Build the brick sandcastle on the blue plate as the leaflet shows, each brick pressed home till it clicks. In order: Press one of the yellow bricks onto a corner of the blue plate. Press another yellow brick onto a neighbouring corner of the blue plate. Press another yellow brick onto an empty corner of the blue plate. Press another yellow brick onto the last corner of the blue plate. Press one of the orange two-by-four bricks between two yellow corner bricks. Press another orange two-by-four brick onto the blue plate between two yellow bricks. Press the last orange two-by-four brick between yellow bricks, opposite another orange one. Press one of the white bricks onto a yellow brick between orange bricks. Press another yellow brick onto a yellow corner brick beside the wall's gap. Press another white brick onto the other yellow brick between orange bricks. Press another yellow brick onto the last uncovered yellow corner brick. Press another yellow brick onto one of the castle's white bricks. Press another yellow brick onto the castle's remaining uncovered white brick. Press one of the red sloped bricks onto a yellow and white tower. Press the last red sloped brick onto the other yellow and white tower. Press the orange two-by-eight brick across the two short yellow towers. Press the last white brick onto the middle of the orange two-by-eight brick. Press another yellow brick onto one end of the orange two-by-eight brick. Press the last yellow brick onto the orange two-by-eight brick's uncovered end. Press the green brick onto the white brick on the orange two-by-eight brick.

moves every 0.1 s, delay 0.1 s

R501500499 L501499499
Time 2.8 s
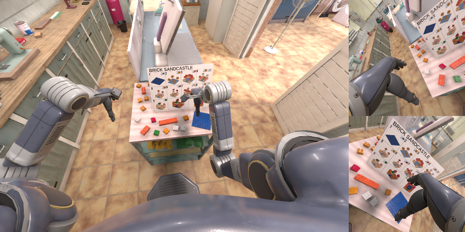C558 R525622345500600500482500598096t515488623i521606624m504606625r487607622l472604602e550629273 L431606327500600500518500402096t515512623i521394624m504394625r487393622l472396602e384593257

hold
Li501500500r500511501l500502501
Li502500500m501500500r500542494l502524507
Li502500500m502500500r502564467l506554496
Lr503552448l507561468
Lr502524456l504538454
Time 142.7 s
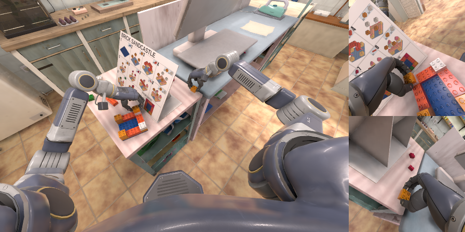C558 R527619372500600500426500568025t515526624i524567625m505567625r490542556l478541551e600579302 L450618336501600501411501454028t515474624i524432625m507432625r490457556l478458551e396603266

R507478456500505500500e523491475 L500500498t500503500i500497500m500497500
R499479449500505500500e518493478 Lt500509500i500492500m500492500r500501502l500501501
R489482449500505500500e512494485 L500496499i500492500m500492500r500504503l501503503
R481486450499505500500 L499489499t500505500i500496500m500496500r500501505l500501504
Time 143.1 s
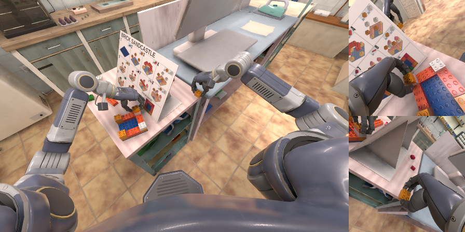C558 R529610354500600501431499572025t515526624i524567625m505567625r490542556l478541551e609576292 L450618336501600501411501454039t515480624i524426625m507426625r490458557l478459552e396604266

R475489452499505500500 L494482504501498500500r500501503l500501503
R470490455499505500500 L485477512501496501500t500499500r500499505l500500502
R465492457499505500500 L475479520502494503500t500502500i500498500m500498500r500501505l500500503
R462494459500506500500e474488538 L467486526502492503500e490480508
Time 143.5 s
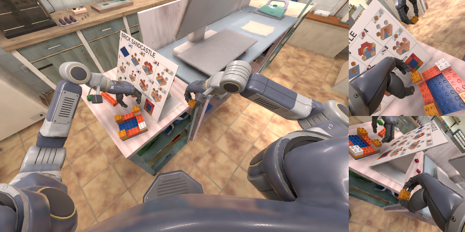C558 R518605333500600500437500578025t515526624i524567626m505567625r490542556l478541551e609574293 L445610340499600502413500450044t515483624i524424625m507423625r490459562l478460555e394600269

R459495462500506500500t503535485m501482492e462486546 L462492530503491503500r500500502l500500503
R456497465499505500500e449488550 L460495531503491504500r500500501l501500502
R454499468499505500500e436490549 L461498531503490504500r500500501
R452501472500505500500e427492543 L462500531504491503500
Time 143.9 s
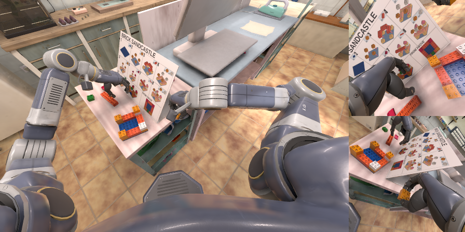C558 R500604318501600500443500582025t515526624i524566625m508567625r490542556l478541551e593569312 L429607353494600505421498439048t515485624i524422625m507421625r490460565l478460559e391592272

R450503477500505501500e424494532 L461501531504491503500l500501501
R448506482499505501500t504534486i497483494m498483493e426497521 L461502531504491504500
R447508491499505500500e433500512 L462505531504491504500
R449511502500505500500e444503504 L463507530504491503500
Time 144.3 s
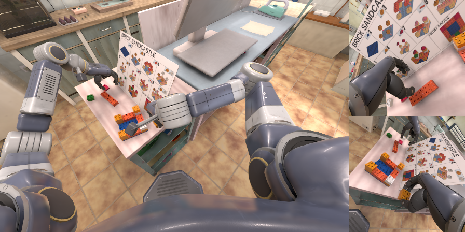C558 R478606309500600500450500587025t514526624i524566625m508567625r490542556l478541551e561566326 L411608367488599508430498429049t515485624i524422625m507421625r490460566l478461560e390586275

R457513509501505500500e459504500 L463508530504491503500
R468515514500504501500e476506498 L465511529504491504500
R481514513500502501500e489507498 L471513526504492503500
R494513506e498505499 L478516520504493503500
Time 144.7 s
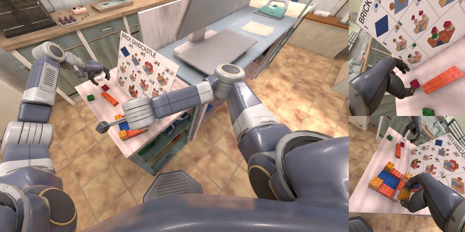C558 R461612313501600500456501590025t514526624i524566625m507567625r490542556l478541551e542567327 L395613380483598511440498420049t515485624i524422625m507421625r490460566l478461560e393582281

R500509501e503504500 L486516512503495502500
Rt505534487 L494513504502497501500
L500508501
L501503499501500501500
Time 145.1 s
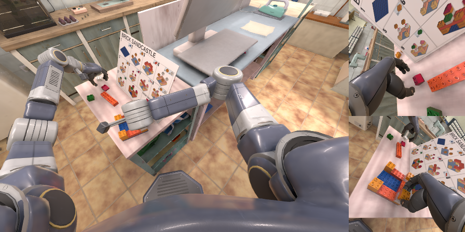C558 R460615314500600500456500590025t515526624i524566625m507567625r490542556l478541551e541569326 L389619385480597513445500416049t515485624i524422625m507421625r490460566l478461560e395581283

R502500499 L502500499
hold
hold
hold
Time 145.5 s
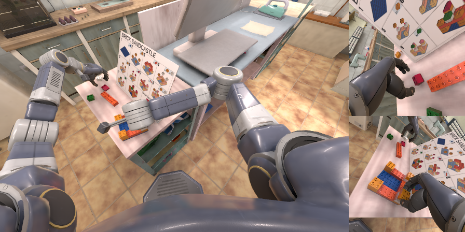C558 R460615314500600500456500590025t515526624i524566625m507567625r490542556l478541551e541569326 L389619385479597514445500416049t515485624i524422625m507421625r490460566l478461560e395582283

hold
R502499498 L503498498
hold
hold
hold
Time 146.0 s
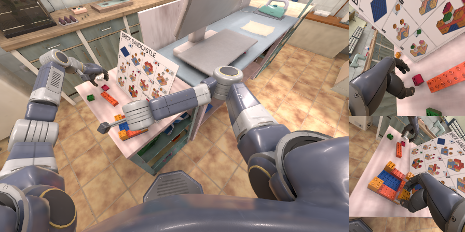C558 R460615314500600500456500590025t515526624i524566625m507567625r490542556l478541551e542569326 L390619385479597514445500416049t515485624i524422625m507421625r490460566l478461560e395582283

R501502499500501500500 L501509500
R501505499 L500519500t500497500i500502500m500503500
R502506500500501501500t506534486m498483493 L500522500500499500500t501493500i499503500r500500499l501500499
R502505501 L500519499t500497500r499500500l501500500
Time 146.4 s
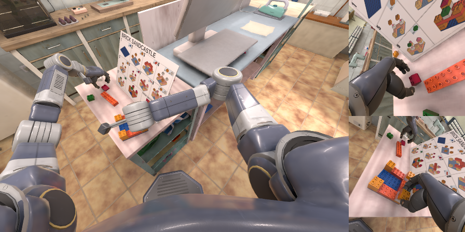C558 R460616314500600500457500590025t515526624i524566625m507567625r490542556l478541551e541570326 L389625385480597514445500416046t515484624i524423625m507423625r490460566l478461560e396584283

R502503499 L501514499t500491500i500510500m500509500r499500500
R501502496 L501508499t500490500i500511500m500511500r500500501
R501502499 L501503499t500490500i500512500m500512500
R502502503t504535486i497481494 Lt500498500i499500500m500501500
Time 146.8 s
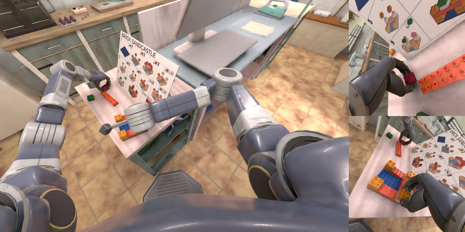C558 R460617314499600500458499591025t517526624i524567625m506566625r490542556l478541551e542571326 L389630385479597514446500416029t515476624i524432626m507432625r490460566l479461560e397587283

R502506503 Lt501486496i499506498m499505497r500500498l500499499
R501510500 Lt503470489i498513495m499512494r500500497l500500497
R502513498 Lt505460482i498520493m499519492l501500497
R502516498t502535485m499483492 L501499500t505462483i498520493r500500497l501500497
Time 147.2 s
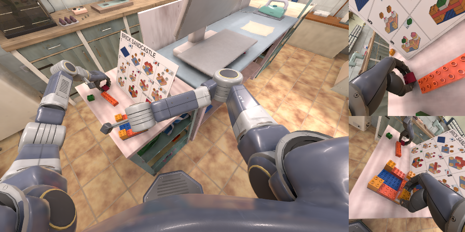C558 R460618315499600501457499590025t517526624i523567625m506566625r490542556l478541551e542571327 L389630385479597514446500416026t515473624i523432625m506432625r490460564l479461558e397587283

R502517498t503536484i498481493m499482492 L501493500t505462483i498522493m499520492r500500497l501499497
Rt503538483i498480493m499481492 L500484501i497522492r500500497
Rt504539483i498479493 L500475501r500500497l500500498
L500473500r500500497l500500498
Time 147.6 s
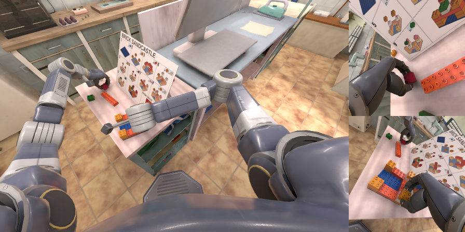C558 R460618316498600501457498590025t516526623i523566625m505565624r490542556l478541551e542572327 L389626386479597514446500416025t515473624i524433625m507432625r490460561l479460555e396586284

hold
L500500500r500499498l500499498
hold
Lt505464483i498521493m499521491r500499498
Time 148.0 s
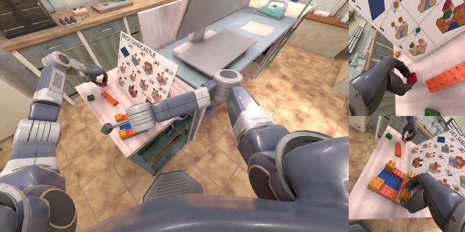C558 R460618316498600501457498590025t516526623i523566625m505565624r490542556l478541551e542572327 L389621386479597514446500416019t515469623i523435625m507434625r490460558l479460552e395584284

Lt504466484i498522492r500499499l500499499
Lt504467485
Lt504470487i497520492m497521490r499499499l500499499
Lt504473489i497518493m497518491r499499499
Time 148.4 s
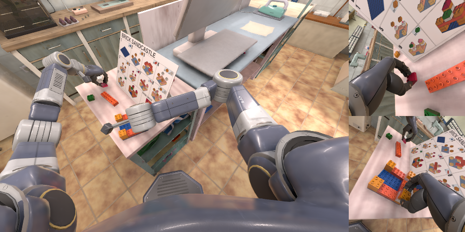C558 R460618316498600501457498590025t516526623i523566625m505565624r490542556l478541551e542572327 L389621386479597514446500416018t515468623i524435626m508434626r490459557l478459551e395584284

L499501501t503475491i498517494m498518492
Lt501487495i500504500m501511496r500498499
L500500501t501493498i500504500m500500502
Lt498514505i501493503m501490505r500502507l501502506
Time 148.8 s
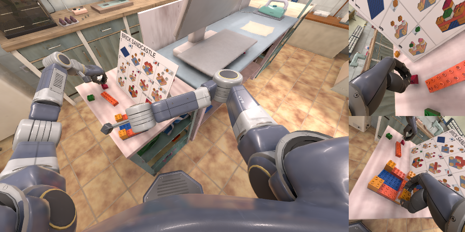C558 R460618316498600501457498590025t516526623i523566625m505565624r490542556l478541551e542572327 L389622386479597514446500416000t517454619i523446623m506449620r490457556l478458551e396584284

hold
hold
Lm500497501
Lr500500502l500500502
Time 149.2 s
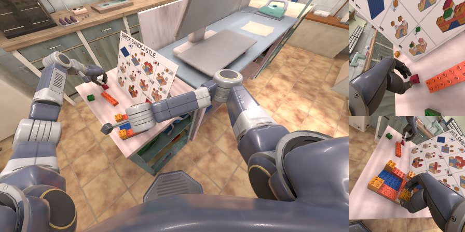C558 R460618316498600501457498590025t516526623i523566625m505565624r490542556l478541551e542572327 L389622386479597514446500416013t515467624i523439625m507439625r490460563l479460557e396583284

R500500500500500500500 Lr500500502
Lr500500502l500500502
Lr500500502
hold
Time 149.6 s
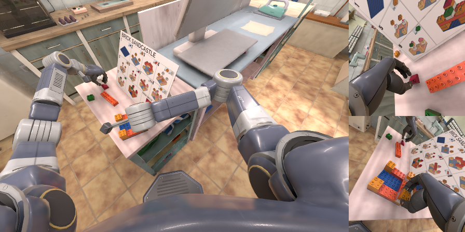C558 R460617315498600501457498590025t516526624i523566625m505566625r490542556l478541551e543572326 L389622386480597513446500416014t515468624i523439625m506439625r490460565l478460559e396583283

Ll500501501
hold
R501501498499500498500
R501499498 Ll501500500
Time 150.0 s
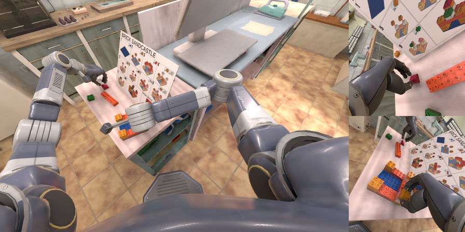C558 R460617315498600501458498591025t516526624i523566625m505566625r490542556l478541551e543572326 L389622386479597513446500416014t515468624i523439625m506439625r490460566l478461560e396583283

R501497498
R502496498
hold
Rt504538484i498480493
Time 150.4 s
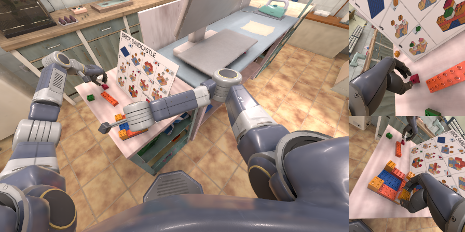C558 R460616315500600500458500591025t516526624i523566625m505566625r490542556l478541551e542571326 L389622385479597513446500416014t515468624i523439625m506439625r490460566l479461560e396583283

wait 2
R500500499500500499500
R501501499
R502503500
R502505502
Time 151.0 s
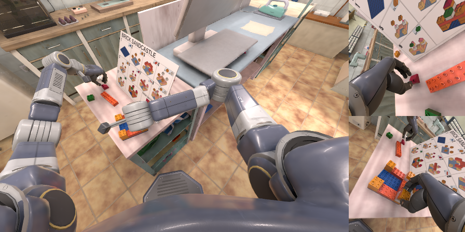C558 R460616315501600500458500591025t516526624i523566625m505566625r490542556l478541551e541571326 L389622385479597513446500416014t515468624i523439625m506439625r490460566l479461560e396583283

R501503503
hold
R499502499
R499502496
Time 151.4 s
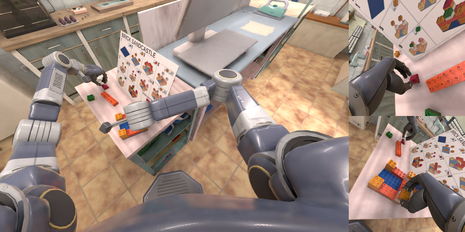C558 R460617316501600500457500590025t516526624i523566625m505566625r490542556l478541551e542572326 L389622386479597514446500416014t515468624i523439625m506439625r490460566l479461560e396584283

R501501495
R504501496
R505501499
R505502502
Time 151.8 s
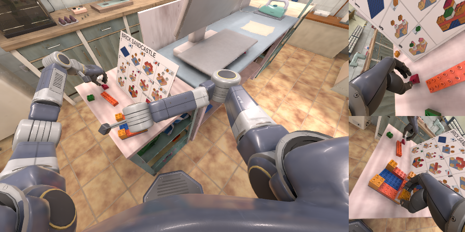C558 R460618314500600500457500591025t516526624i523566625m505566625r490542556l478541551e541572326 L389622386479597513446500416014t515468624i523439625m506439625r490460566l479461560e396583283

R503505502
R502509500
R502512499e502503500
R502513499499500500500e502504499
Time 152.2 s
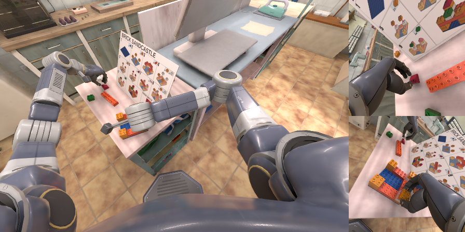C558 R461619315500600500457500590025t516526624i523566625m505565625r490542556l478541551e542573326 L389622386479597514446500416014t515468624i523439625m506439625r490460566l479461560e396584284

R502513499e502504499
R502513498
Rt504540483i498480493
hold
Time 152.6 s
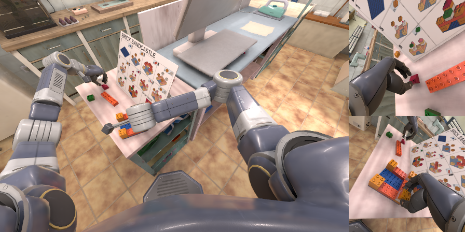C558 R460619316499600500457499590025t516525624i523566625m505565624r490542556l478541551e543572326 L389622386479597514446500416014t515468624i523439625m506439625r490460566l479461560e396584284

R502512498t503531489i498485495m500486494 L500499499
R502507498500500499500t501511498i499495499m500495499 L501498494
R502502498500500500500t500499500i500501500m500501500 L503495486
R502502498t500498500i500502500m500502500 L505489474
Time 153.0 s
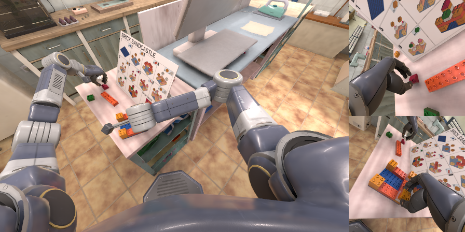C558 R461619315499600501457499590026t516525624i523567625m505566625r490542556l478541551e543572326 L389621384479597514446500416014t515468624i523439625m506439625r490460566l479461560e395584283

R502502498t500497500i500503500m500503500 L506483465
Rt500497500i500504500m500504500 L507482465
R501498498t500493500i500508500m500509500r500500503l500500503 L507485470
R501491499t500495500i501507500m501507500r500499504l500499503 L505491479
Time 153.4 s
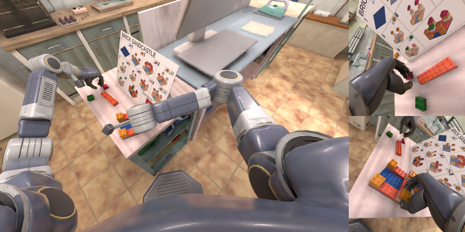C558 R461619315499600500457499591034t516521624i523571625m505570625r490542556l478541551e543572326 L392615371479597514446501416015t515468624i523439625m506439625r490460566l479461560e390590272

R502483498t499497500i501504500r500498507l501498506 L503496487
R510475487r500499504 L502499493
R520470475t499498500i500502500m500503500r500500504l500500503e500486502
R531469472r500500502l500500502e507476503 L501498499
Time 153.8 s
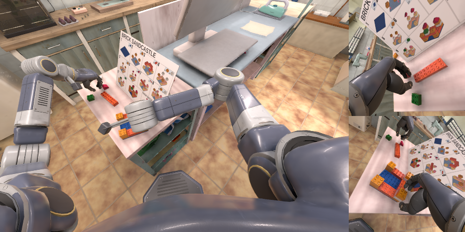C558 R464611311499600500457499590044t515517624i524576625m506576625r490541563l479539557e543570326 L393613366479597514446500416015t515468624i523439625m506439625r490460566l479461560e389592267

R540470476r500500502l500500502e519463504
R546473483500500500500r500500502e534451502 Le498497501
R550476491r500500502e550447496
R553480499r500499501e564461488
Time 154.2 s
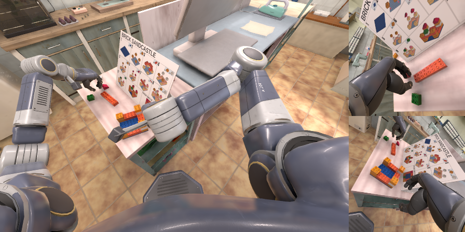C558 R481598303498600501457498590048t515515624i524578625m506579625r490541565l479539559e551555328 L393613366479597513446500416015t515468624i523439625m506439625r490460566l479461560e388592267

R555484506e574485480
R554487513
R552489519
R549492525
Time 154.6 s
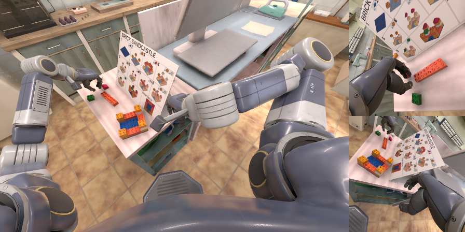C558 R503592307498600501457499590048t515515624i524578625m506579625r490540566l479539559e581547320 L392613366479597514446500416015t515468624i523439625m506439625r490460566l479461560e388591267

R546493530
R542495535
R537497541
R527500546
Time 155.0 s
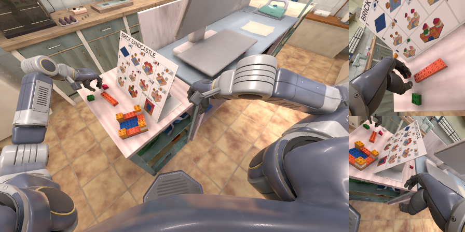C558 R522589321498600500457499591048t515515624i524578625m506579625r490540566l479539559e608560299 L392613366479597514446500416015t515468624i523439625m506439625r490460566l479461560e388591267

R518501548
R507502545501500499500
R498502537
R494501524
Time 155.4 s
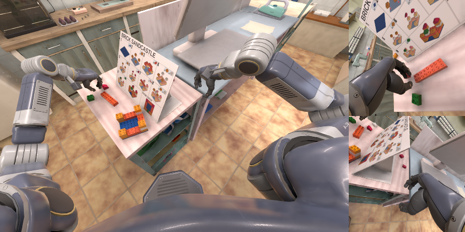C558 R528590341499600500457499590048t515515624i524578625m506579625r490540566l479539559e611566294 L392613366479597513446500416015t515468624i523439625m506439625r490460566l479461560e388591267

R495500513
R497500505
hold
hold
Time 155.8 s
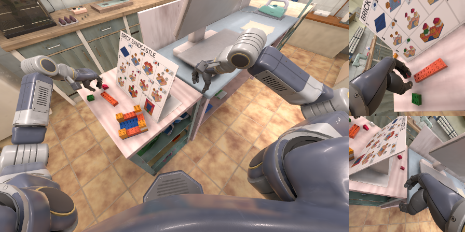C558 R526590347499600500457499590048t515515624i524578625m506579625r490540566l479539559e608566298 L392613366479597514446500416015t515468624i523439625m506439625r490460566l479461560e388591267

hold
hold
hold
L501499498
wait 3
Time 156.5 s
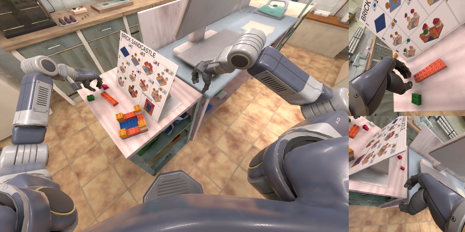C558 R526590347499600501457499590048t515515624i524578625m506579625r490540566l479539559e608566298 L392613366479597514446500416015t515468624i523439625m506439625r490460566l479461560e388591267

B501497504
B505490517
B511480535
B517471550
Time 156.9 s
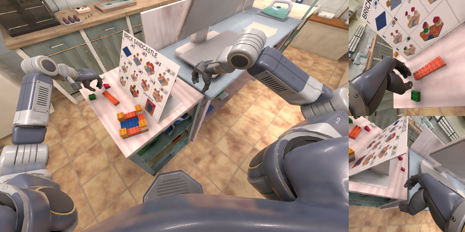C557 R526590347499600501457499590048t515515624i524578625m506579625r490540566l479539559e609567297 L393613366480597514446500416015t515468624i523439625m506439625r490460566l479461560e388592269

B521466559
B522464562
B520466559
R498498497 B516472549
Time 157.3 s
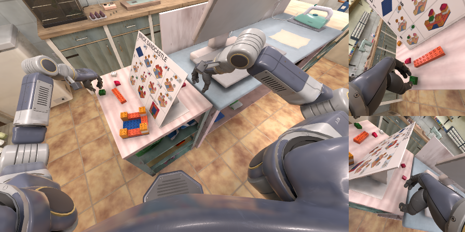C558 R526591347499600500457499590048t515515624i524578625m506579625r490540566l479539559e607566294 L392613366479597513446500416015t515468624i523439625m506439625r490460566l479461560e386591268

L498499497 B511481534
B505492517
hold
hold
